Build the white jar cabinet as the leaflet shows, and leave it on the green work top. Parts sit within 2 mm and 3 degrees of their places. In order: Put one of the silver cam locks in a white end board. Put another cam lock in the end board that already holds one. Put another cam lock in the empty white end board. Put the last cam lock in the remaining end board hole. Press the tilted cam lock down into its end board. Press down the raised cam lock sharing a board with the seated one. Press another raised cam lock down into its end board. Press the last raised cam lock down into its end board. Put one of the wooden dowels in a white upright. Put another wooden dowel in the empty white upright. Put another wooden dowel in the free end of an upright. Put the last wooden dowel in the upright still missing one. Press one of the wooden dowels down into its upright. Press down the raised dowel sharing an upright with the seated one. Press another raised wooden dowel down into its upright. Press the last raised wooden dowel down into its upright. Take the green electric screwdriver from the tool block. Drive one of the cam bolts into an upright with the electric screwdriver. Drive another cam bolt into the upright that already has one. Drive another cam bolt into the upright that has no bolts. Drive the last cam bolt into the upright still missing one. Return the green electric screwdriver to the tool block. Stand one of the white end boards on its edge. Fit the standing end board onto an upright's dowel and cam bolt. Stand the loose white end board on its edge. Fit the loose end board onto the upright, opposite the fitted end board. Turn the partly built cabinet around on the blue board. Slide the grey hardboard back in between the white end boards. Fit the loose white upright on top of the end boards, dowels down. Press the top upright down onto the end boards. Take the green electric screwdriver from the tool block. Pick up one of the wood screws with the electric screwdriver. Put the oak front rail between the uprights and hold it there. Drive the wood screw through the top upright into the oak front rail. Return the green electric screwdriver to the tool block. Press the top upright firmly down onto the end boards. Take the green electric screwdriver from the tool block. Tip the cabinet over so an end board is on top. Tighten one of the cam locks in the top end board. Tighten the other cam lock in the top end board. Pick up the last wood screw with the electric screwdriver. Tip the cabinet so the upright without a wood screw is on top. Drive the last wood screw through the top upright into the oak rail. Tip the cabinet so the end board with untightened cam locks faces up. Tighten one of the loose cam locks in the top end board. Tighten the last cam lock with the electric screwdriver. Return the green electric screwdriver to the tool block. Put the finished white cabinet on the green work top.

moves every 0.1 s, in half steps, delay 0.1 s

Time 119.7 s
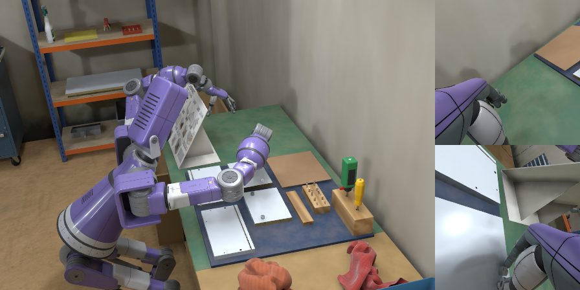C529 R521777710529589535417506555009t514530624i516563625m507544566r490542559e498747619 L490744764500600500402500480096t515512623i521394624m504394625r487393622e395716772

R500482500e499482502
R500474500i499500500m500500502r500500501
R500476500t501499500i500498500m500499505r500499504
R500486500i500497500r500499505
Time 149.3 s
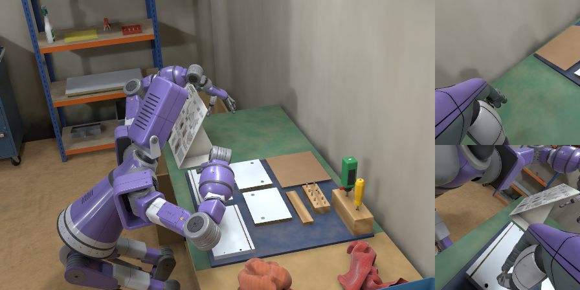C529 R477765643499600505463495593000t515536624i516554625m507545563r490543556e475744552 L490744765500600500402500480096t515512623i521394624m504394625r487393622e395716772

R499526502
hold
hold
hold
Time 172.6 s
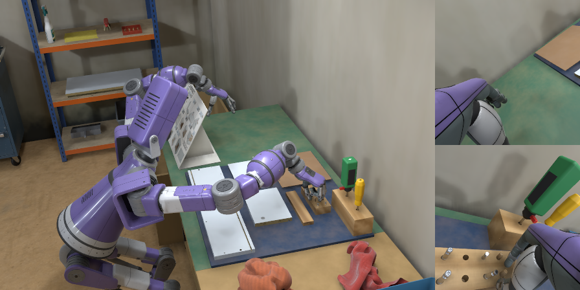C529 R576773630505600498593495463010t515529624i515565625m507543574r490540566e496738589 L490744765500600500402500480096t515512623i521394624m504394625r487393622e395716772

Rt500502500i500499500
Rt500504500i501496500
Rt500504500
Rt500499500i500496500
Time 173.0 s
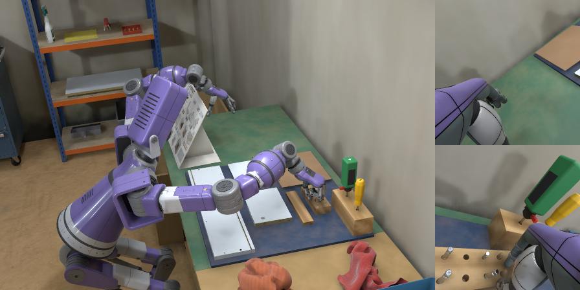C529 R576773630505600498593495463009t515529624i515564625m507543574r490540566e496738589 L490744765500600500402500480096t515512623i521394624m504394625r487393622e395716772

Rt500498500i500496500
hold
Ri500496500
Ri500496500
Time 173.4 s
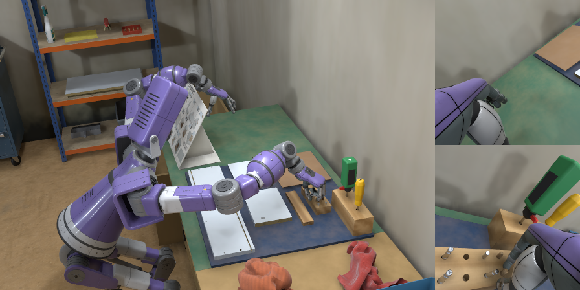C529 R576773630505600498593495463007t515529624i516559625m507543574r490540566e496738589 L490744765500600500402500480096t515512623i521394624m504394625r487393622e395716772

Ri500496500
Ri500495500
hold
Rt501505499i501496498m500500499
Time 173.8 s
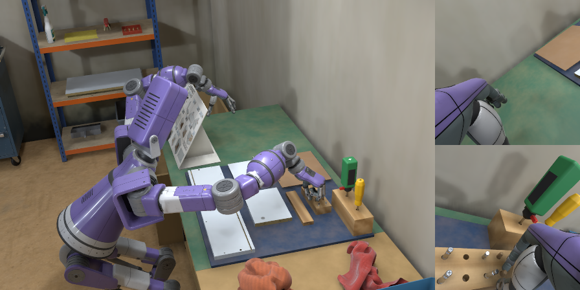C529 R576773630505600498593495463006t515529624i516556626m507543574r490540566e496738589 L490744765500600500402500480096t515512623i521394624m504394625r487393622e395716772

Rt501509498i502493497m500500497r500500497
Rt501509498i501493497
Rt501509498m500500497r500500497
Rm500500497r500500497
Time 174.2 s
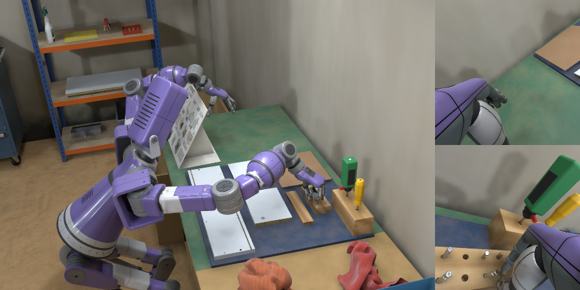C529 R576773630505600498593495463003t515530624i517554625m507544572r490540564e496738589 L490744764500600500402500480096t515512623i521394624m504394625r487393622e395716772

Ri501493497m500500497
Rt502509498m500500497r500500497
hold
Ri501493498m500500497r500501497
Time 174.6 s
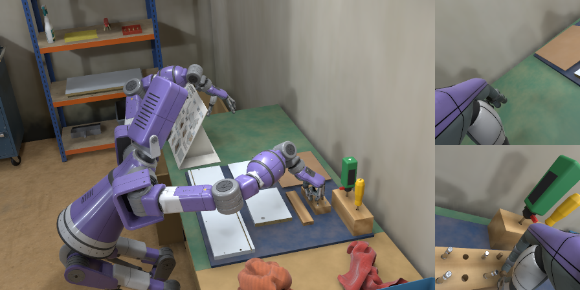C529 R576773630505600498593495463003t514531624i516553625m507544569r490540560e496738589 L490744765500600500402500480096t515512623i521394624m504394625r487393622e395716772

Rm500500497r500501497
Rm500500497
R500498500m500500497r500501498
R500490500m500501498
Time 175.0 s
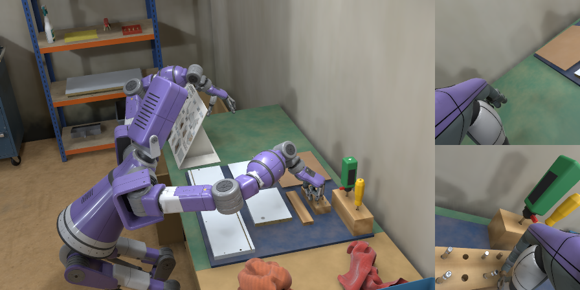C529 R576773630505600498593495463002t514531624i516553625m507544565r490541557e496738589 L490744765500600500402500480096t515512623i521394624m504394625r487393622e395716772

R500480500m500501498r500501499
R500472500t501507498i501494498r500501500
R499470502t500502500i500498500
R498458499t500502500i500498500m500500501
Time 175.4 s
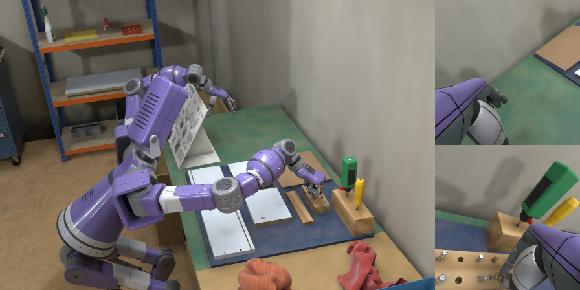C529 R576770630505600498593495463000t516538623i517548623m507545563r490543556e496736589 L490744765500600500402500480096t515512623i521394624m504394625r487393622e395716772

R494446495500498500500t500499502i500503502m499499512r500497510
R471454476500494500500t500502501e484474463
R446474453500488500500t500503501i500501501
R436492442500486500500t500505500
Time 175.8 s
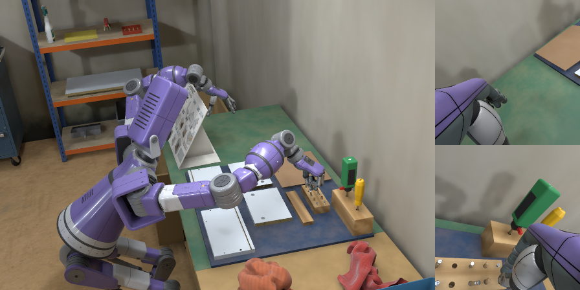C529 R574760629505600498593495465000t515537624i517551626m506543572r490540563e494732587 L490744765500600500402500480096t515512623i521394624m504394625r487393622e395716772

R461498465t500505500
R485500490t500504499i500495499m500500499
Rt501505498i501494498m501500497r500501498
Ri501494498r500500497
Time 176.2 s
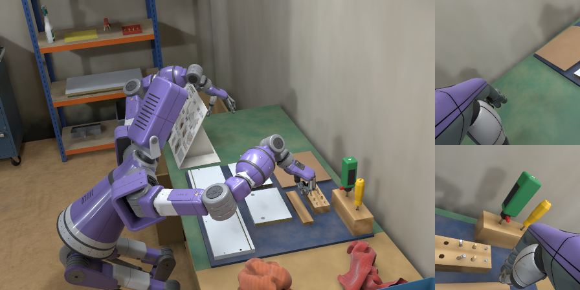C529 R565759621506600498595494471000t515540625i517552626m506544574r490540566e490732575 L490744764500600500402500480096t515512623i521394624m504394625r487393622e395716772

Rt501504499i501498500m500500497r500500497
Ri499500500m500500499r500500499
Rt501506499i500498500r500500501
R503500503500502500500t500506498i500495498r500501500
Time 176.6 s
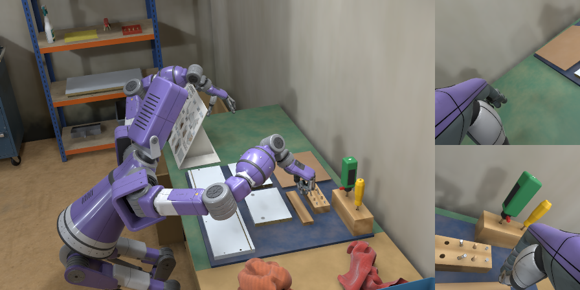C529 R565759621505600498595494471000t515539625i517551626m506544571r490540563e490732575 L490744764500600500402500480096t515512623i521394624m504394625r487393622e395716772

R510502510500510500500t500501499i500500499m500500501r500500501
R517506520500518500500t500493500i499509501m500500502r500500502
R528508529500526500500t501488500i499514500m500500503
R534512534500532500500i499512500r500500502
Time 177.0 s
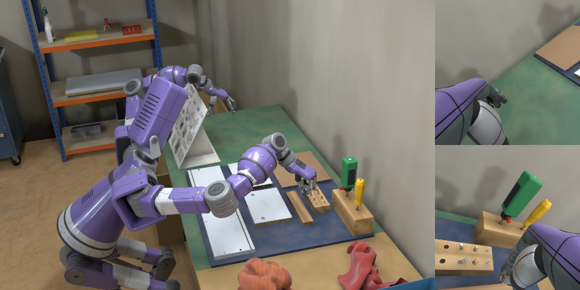C529 R567760623505600498593495465000t514539624i516553625m506544572r490540564e491732579 L490744764500600500402500480096t515512623i521394624m504394625r487393622e395716772

R533522535500532500500
R529532531500528500500i499503500
R521540522500518500500
R512540510498508499500
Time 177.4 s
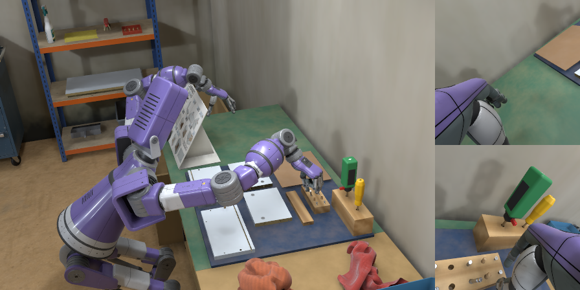C529 R573763629504600497585495447010t515529624i516564625m506544574r490540566e496733595 L490744765500600500402500480096t515512623i521394624m504394625r487393622e395716772

R505526504
hold
R500500500
hold
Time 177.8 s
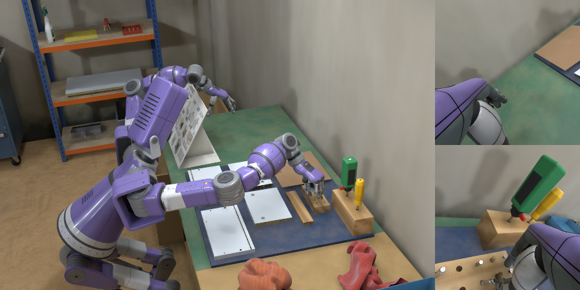C529 R575769632504600497581495442011t515528624i515565625m506544574r490540566e497735597 L490744765500600500402500480096t515512623i521394624m504394625r487393622e395716772

R501502498
R503510500
R503518500
R502520501
R500516500
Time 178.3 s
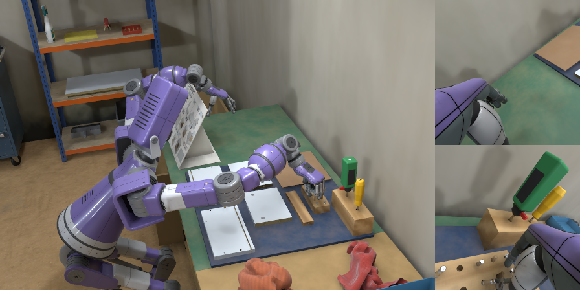C529 R576771631504600497581495442011t515528624i515565625m506544574r490540566e497736597 L490744765500600500402500480096t515512623i521394624m504394625r487393622e395716772

hold
hold
Rt499504500i500497500
Rt499505500i500495500
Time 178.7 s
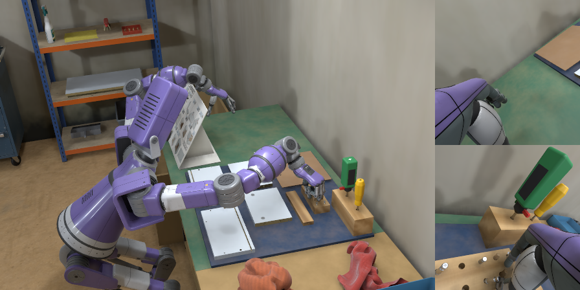C529 R576773631504600497581495442011t516528624i515565625m506544574r490540566e497737597 L490744765500600500402500480096t515512623i521394624m504394625r487393622e395716772

Rt499505500
Rt500505500i501495500
Rt500505500i501495500
Rt500505500i501495500
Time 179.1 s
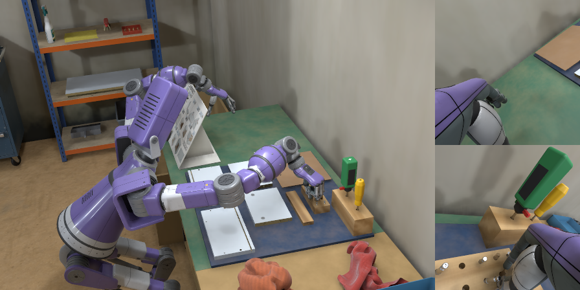C529 R576773632504600497581495442005t515532625i516560626m506544574r490540566e497737597 L490744765500600500402500480096t515512623i521394624m504394625r487393622e395716772

Rt500506500i500495500
Rt500506500i500495500
Rt500503499i500498499
Rt500506497i501494497m500500499r500500499
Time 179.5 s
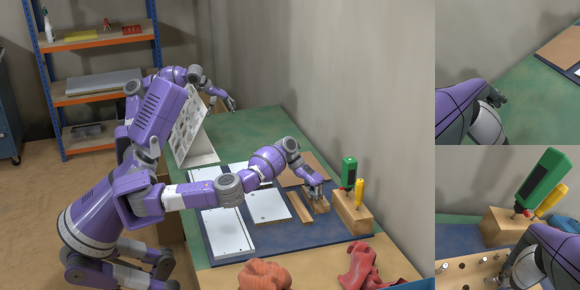C529 R576773632504600497581495442000t515535625i516556626m506544574r490540566e497737597 L490744765500600500402500480096t515512623i521394624m504394625r487393622e395716772

Rt501510496i502490496m500500497r500500497
Ri502491497
Rm500500497r500500497
Ri501492497m500500497r500500497
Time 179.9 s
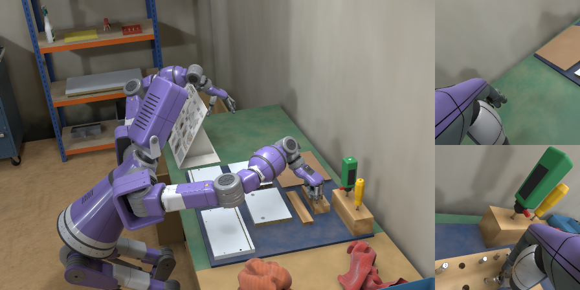C529 R576773631504600497581495442000t515536624i517555625m506544572r490540564e497737597 L490744765500600500402500480096t515512623i521394624m504394625r487393622e395716772

Rm500500497
Rm500500497r500500497
hold
Rm500500497r500501497
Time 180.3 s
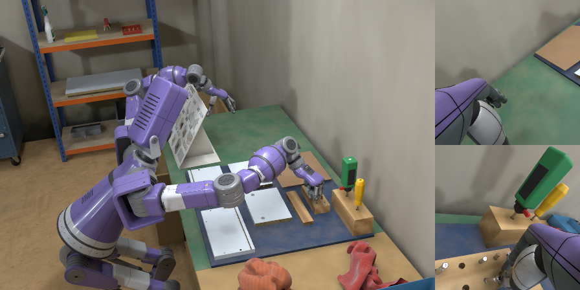C529 R576773631504600497581495442000t515536624i516555625m507544568r490540561e497737597 L490744765500600500402500480096t515512623i521394624m504394625r487393622e395716772

hold
hold
R500492500m500500497r500501498
R500480500
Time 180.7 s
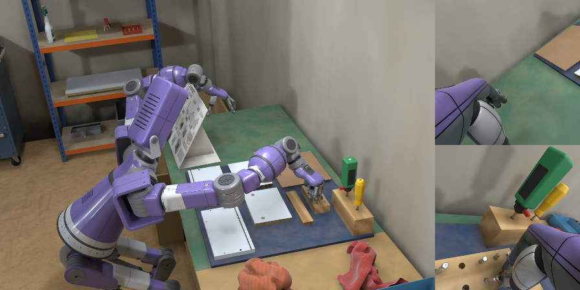C529 R576773631504600497581495442000t515536624i516555625m507544566r490541558e497737597 L490744765500600500402500480096t515512623i521394624m504394625r487393622e395716772

R500472500e498480506
R500468500e496476507
R498454499
R492446494500498500500
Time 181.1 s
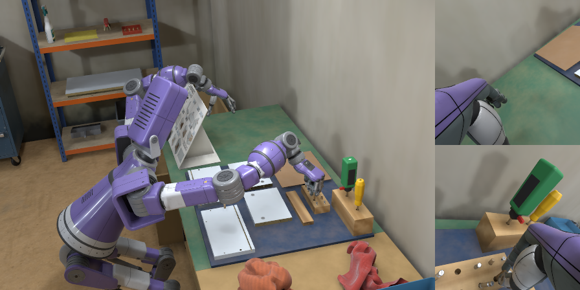C529 R576767631504600497581495442000t515536624i516555625m507544563r490542556e497734598 L490744765500600500402500480096t515512623i521394624m504394625r487393622e395716772

R468456473500490500500
R443476450500482500500
R424492432500476500500
R416498425502472501500e449508367
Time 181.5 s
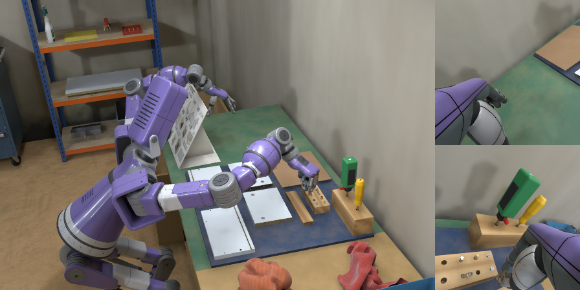C529 R568759625505600497586494449000t515536624i516555625m507544563r490542556e494731588 L490744765500600500402500480096t515512623i521394624m504394625r487393622e395716772

R415500427502472501500e440508378
R413502426500472503500
R414500429500472503500
R413502426500472503500
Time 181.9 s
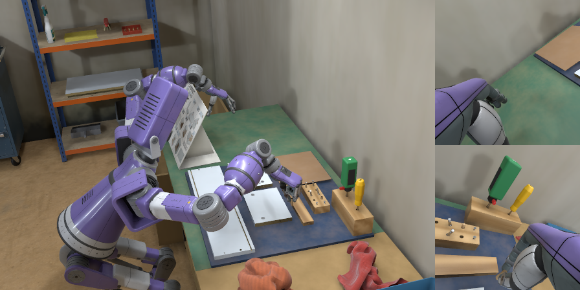C529 R550759609505600498594494468000t515536624i516555625m507544563r490542556e483733563 L490744765500600500402500480096t515512623i521394624m504394625r487393622e395716772

R417500428502472501500
R413500426500472500500
R414500429499472502500
R413502426500472503500
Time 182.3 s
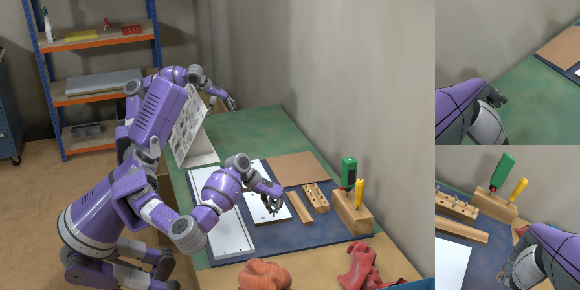C529 R532759594506600499599494487000t515537624i516555625m507544563r490542556e465740544 L490744765500600500402500480096t515512623i521394624m504394625r487393622e395716772

R417500428500472503500
R418502430502474501500
R417506428500474500500
R424516435500476500500
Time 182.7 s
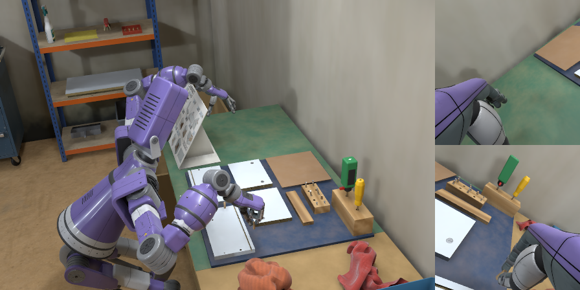C529 R515760580506600501600494506000t515537624i516555625m507544563r490542556e442747532 L490744765500600500402500480096t515512623i521394624m504394625r487393622e395716772

R446538453500482503500
R471556476500490503500
R491554492
R497538497
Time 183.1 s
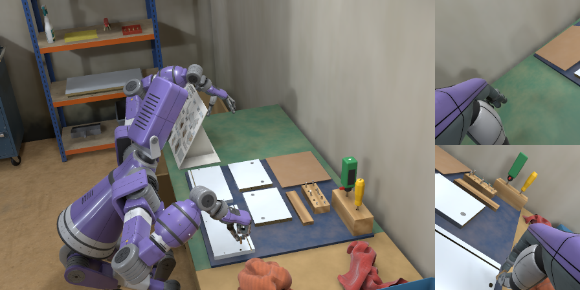C529 R505767571505600501598494517000t515537624i516555625m507544563r490542556e423753530 L490744764500600500402500480096t515512623i521394624m504394625r487393622e395716772

R500520500
hold
hold
hold
R501500498
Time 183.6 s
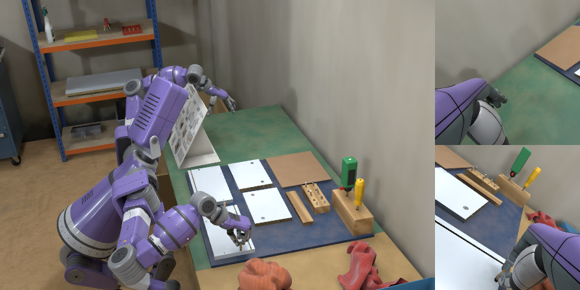C529 R505772571505600501598495517000t515537624i516555625m507544563r490542556e420754529 L490744765500600500402500480096t515512623i521394624m504394625r487393622e395716772

R500504497
R498506499e498508499
R500506500
R500506500
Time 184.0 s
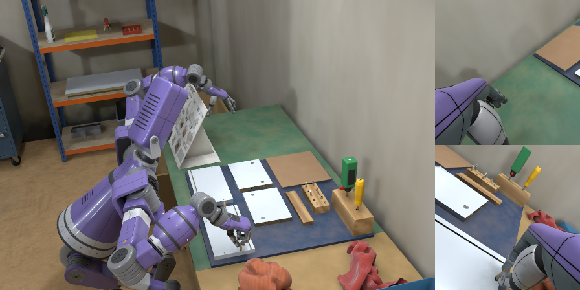C529 R505773571505600501598495517000t515537624i516555625m507544563r490542556e419754530 L490744765500600500402500480096t515512623i521394624m504394625r487393622e395716772

R500506500
R500506500
hold
R500502500
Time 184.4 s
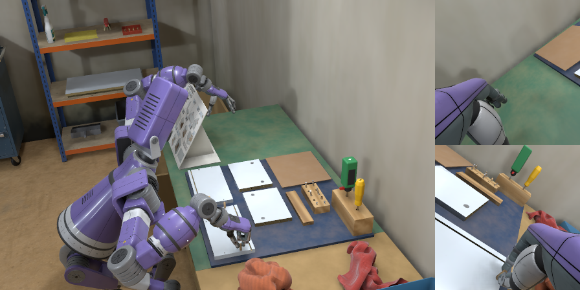C529 R505774571505600501598495517000t515536624i516554625m507544563r490542556e419755530 L490744765500600500402500480096t515512623i521394624m504394625r487393622e395716772

hold
hold
Rt501506498i501495498m500501500r500501500
Rt500501500i500499500m500501500r500501500
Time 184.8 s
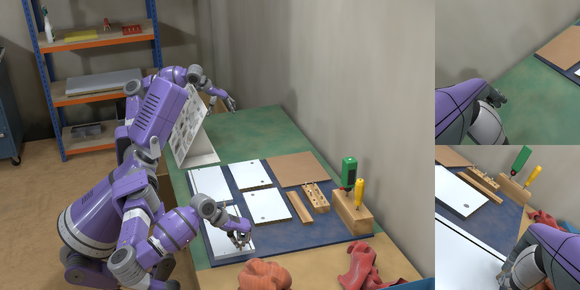C529 R505774571505600501598495517000t515537624i516555625m507544563r490542556e419755530 L490744765500600500402500480096t515512623i521394624m504394625r487393622e395716772

Rt500499500i500501500m500499500r500499500
Rt500498500i500501500m500499500r500499500
Rt500498500i500502500
Rt500498500i499503500
Rt500495500i499506500m500500502r500499502
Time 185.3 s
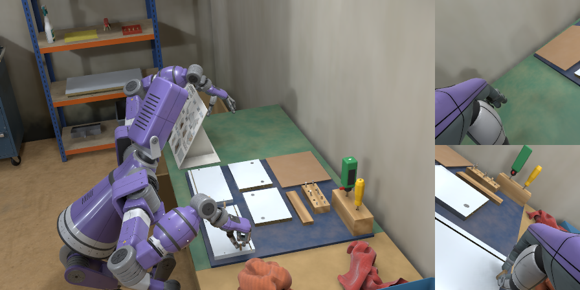C529 R505774571505600501598495517001t514534624i516556625m507544563r490542556e419755530 L490744765500600500402500480096t515512623i521394624m504394625r487393622e395716772

Rt500496500i499506500r500499505
Rm500499507r500498506
Rm500500504r500499506
R500496500t501500500r500500505
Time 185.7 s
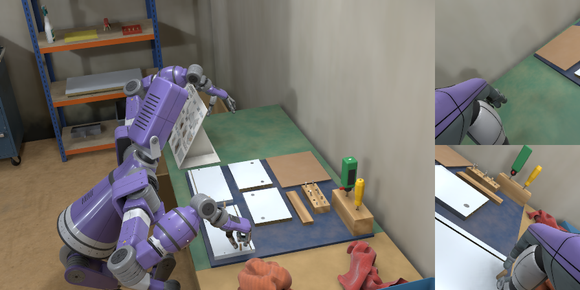C529 R505774571505600501598495517008t514530625i515562625m507544566r490541560e419755530 L490744765500600500402500480096t515512623i521394624m504394625r487393622e395716772

R500486500m500500502
R500476500r500500502
R500474500
R500478500m499500502r500500501
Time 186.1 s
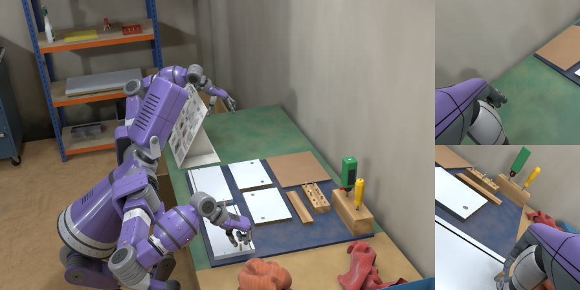C529 R505771571505600501598495517008t515530625i515563626m507543570r490540565e420754530 L490744765500600500402500480096t515512623i521394624m504394625r487393622e395716772

R500486500m499500502
Rm500500502
Rm500500502
hold
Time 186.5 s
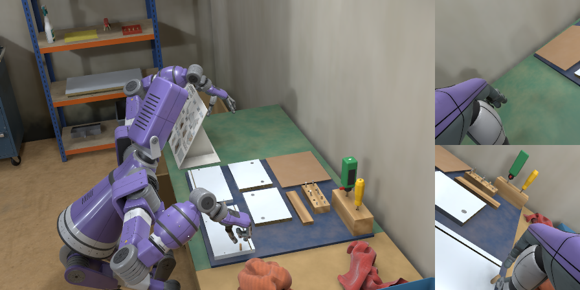C529 R505768571505600501598495517008t515530625i515563626m506543573r490540566e421754529 L490744765500600500402500480096t515512623i521394624m504394625r487393622e395716772

R500498500m500501502 L500498500
R500486500e486462499 L498486499e497486500
R498470499e473422498 L497468500e494466498
R497456500e469400500 L497452500e494450495
R499446502501500498500e476402501 L499448502500500500500e498446493
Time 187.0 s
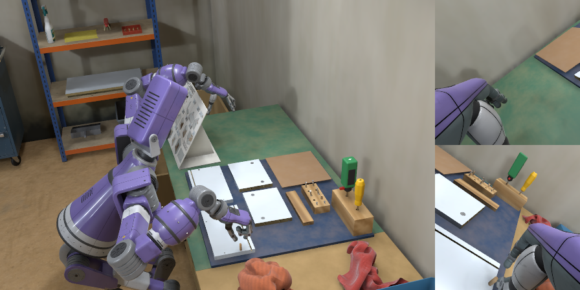C529 R505765571505600501598495517008t515530625i515563626m507544574r490540566e419746529 L489741764500600500402500480096t515512623i521394624m504394625r487393622e394713772

R502448501e482408503 L502448501e497448495
R501456498e485416503 L500456500e498450496
R501458498e486414504 L501458498e498450496
R500466500e486414507 L503466500e500454497
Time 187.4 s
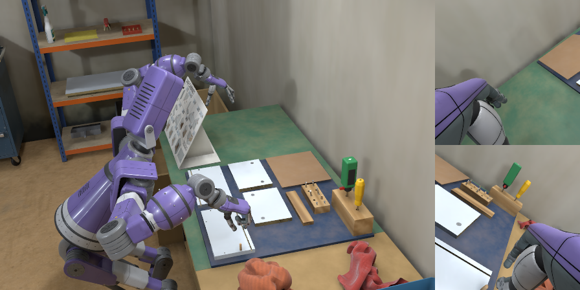C529 R505754571506600501598494517008t515530625i515563626m507544574r490540566e415727530 L489730765500600500402500480096t515512623i521394624m504394625r487393622e394702771

R502482501499500502500e488426508 L503480500e500470500
Re494452508 L502494501
hold
hold
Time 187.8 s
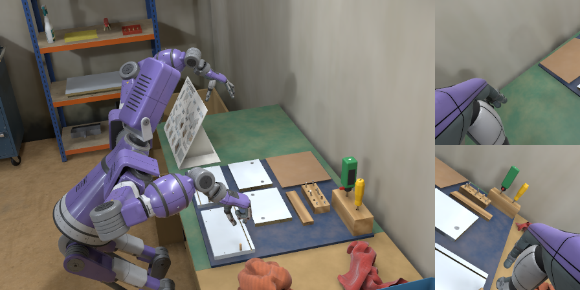C529 R505750571505600501598495517008t515530625i515563626m507544574r490540566e413712531 L490725764500600500402500480096t515512623i521394624m504394625r487393622e394695770

L500498500
hold
R511500509500498500500t500498500i500502500
R532500524500494500500
